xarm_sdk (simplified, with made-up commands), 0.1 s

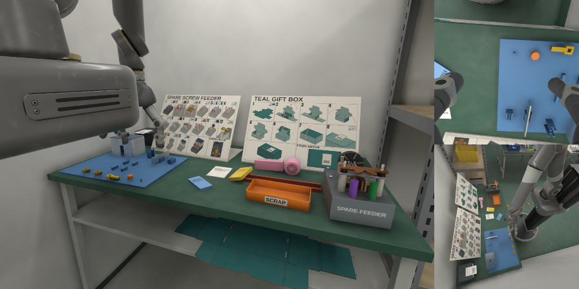R 422 177 957, 0 0 -100, -7 100 0, 110, tips 0 -68 176, 30 124 157, 0 65 178, -30 125 157. Base. Camera -99 -325 1130, 87 40 -27, 42 -91 -1
arm.set_servo_cartesian([421.6, 177.1, 957.2, 179.8, 0.3, -176.1])
arm.set_gripper_position(612)
arm.move_thumb(0.0, -67.7, 176.0)
arm.move_index(30.3, 124.3, 157.0)
arm.move_middle(0.0, 65.2, 178.5)
arm.move_ring(-30.3, 124.6, 157.0)
base.move(0.0, 0.0, 0.0)

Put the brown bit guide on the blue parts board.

arm.set_servo_cartesian([427.1, 125.3, 967.9, 180.1, 0.0, -176.2])
arm.set_gripper_position(614)
arm.move_thumb(0.0, -67.4, 175.9)
arm.move_index(30.3, 124.7, 157.1)
arm.move_middle(0.0, 65.6, 178.4)
arm.move_ring(-30.3, 124.2, 157.2)
